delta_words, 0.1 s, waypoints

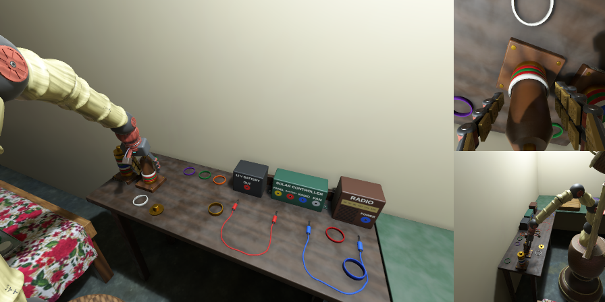R -358 543 727, 0 95 32, -100 0 1, 76. Camera 630, -1 53 85, 100 1 0

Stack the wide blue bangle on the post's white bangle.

R up 32 tipaway 0
